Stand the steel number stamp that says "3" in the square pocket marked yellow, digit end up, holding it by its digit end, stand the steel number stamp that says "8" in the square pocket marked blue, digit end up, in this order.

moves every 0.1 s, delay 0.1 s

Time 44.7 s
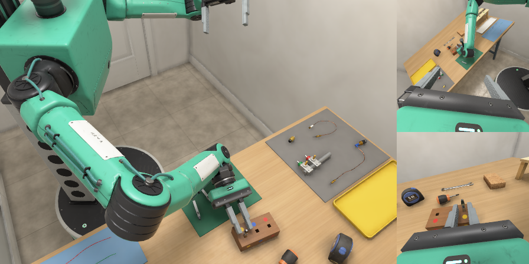C549 R535696329535531412407500463022e474625314 L522614444502565424413539531110e499646544

R493494518513497506500
R495494519515496507500e491490492
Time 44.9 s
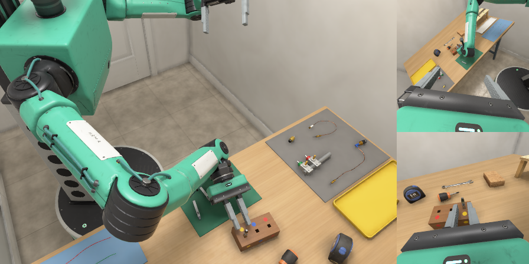C549 R533695332535538414408500462022e473624313 L522613444502565424413539531110e499646544

R496495520517496508500e490488491
R497496521517495508503
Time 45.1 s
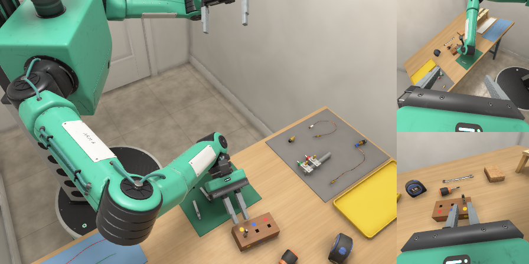C549 R532694336536548420409500459022e471622311 L522613444502565424413539531110e499646544

R497497521517495508500
R498499522517495509500
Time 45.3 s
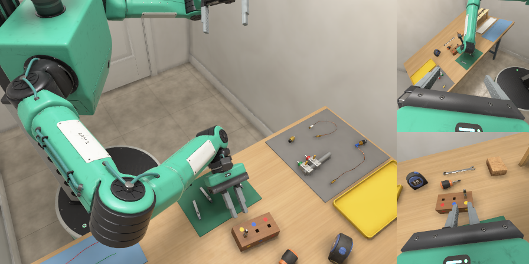C549 R532693341535560428410500456025e468620309 L522613444502565424413539531110e499645544

R499499523517495510500
R500500523516495510500
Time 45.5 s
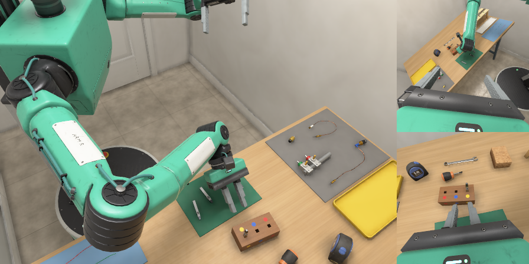C549 R532693345533571438412500453025e466620307 L522613444502565424413539531110e499646544

R501501523516496510500
R501503522516496510500
